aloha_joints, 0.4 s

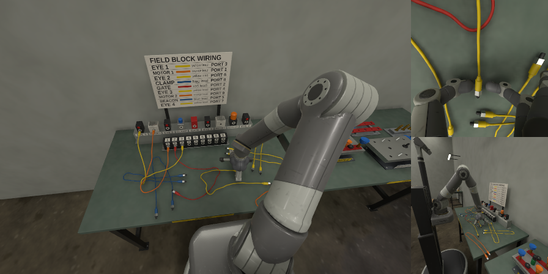R joints 44 37 35 131 -75 28 53, 476 -101 6, 11 -7 -99, 97 -20 12, 24, tips 0 -24 157, 30 124 157, 0 23 160, -30 125 157. Torso joints 796. Base. Head -8 47. Camera 19 146 815, 67 -9 -73, -14 -99 0
[0.767, 0.649, 0.613, 2.281, -1.315, 0.494, 0.927, 0.16, 0.000, -0.024, 0.157, 0.030, 0.124, 0.157, 0.000, 0.023, 0.160, -0.030, 0.125, 0.157, 0.796, 0.000, 0.000, 0.000, -0.138, 0.822]

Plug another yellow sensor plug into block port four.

[0.762, 0.651, 0.607, 2.281, -1.322, 0.490, 0.937, 0.09, 0.000, -0.020, 0.158, 0.030, 0.124, 0.157, 0.000, 0.018, 0.160, -0.030, 0.125, 0.157, 0.796, 0.000, 0.000, 0.000, -0.138, 0.822]
